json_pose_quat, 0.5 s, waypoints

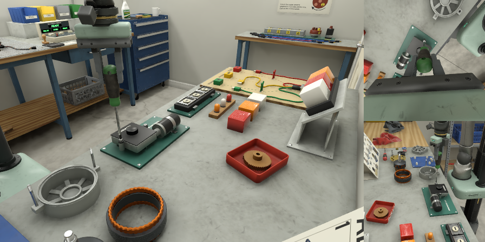R 334 315 229, 1 0 -100, -77 -63 0, 31. Base. Camera 784 -44 415, -50 72 -48, 82 57 0
{"arm": {"position": [0.334, 0.315, 0.229], "rotation": [0.001, 0.904, -0.427, 0.004], "gripper": 0.031}, "base": [0.000, 0.000, 0.000]}

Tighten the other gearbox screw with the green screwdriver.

{"arm": {"position": [0.332, 0.315, 0.225], "rotation": [0.000, 0.526, -0.850, 0.001], "gripper": 0.022}}
